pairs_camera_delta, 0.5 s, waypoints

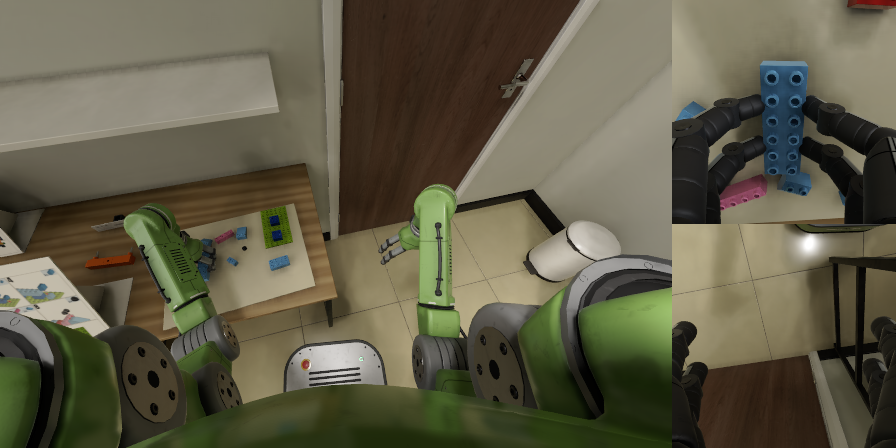R 214 89 741, 0 52 85, -100 8 -4, 126, tips 18 -74 147, 18 74 147, -18 74 147, -18 -74 147. L -422 129 775, 0 52 86, -99 14 -9, 25, tips 19 19 146, 18 -21 146, -18 -21 146, -18 20 146. Base. Camera 782, 0 -52 -86

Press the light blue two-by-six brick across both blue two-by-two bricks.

R: position x=+1 y=+0 z=+0 rotation rx=+0.0 ry=-0.1 rz=+0.0 | L: position x=+152 y=-104 z=+41 rotation rx=+0.1 ry=-2.3 rz=-3.7 grip=-15 thumb thumb_x=-1 thumb_y=-32 thumb_z=-17 index index_x=+0 index_y=+45 index_z=-28 middle middle_x=+0 middle_y=+44 middle_z=-27 ring ring_x=+0 ring_y=-43 ring_z=-26 | base forward=+0 left=+0 turn_left=+0.0
